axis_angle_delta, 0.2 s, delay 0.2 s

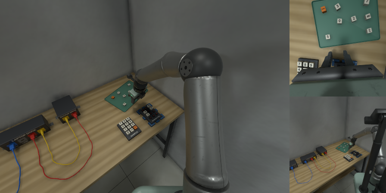R 596 214 72, 19 22 -96, 77 -64 0, 36. Base. Head 0 45. Camera 14 150 682, 71 0 -71, 1 -100 0

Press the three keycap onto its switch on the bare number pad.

position: 7.1 7.3 -0.6; rotation: -0.05 0.05 1.00 14.7
base: 0.0 0.0 0.0
head: 0.1 -0.2
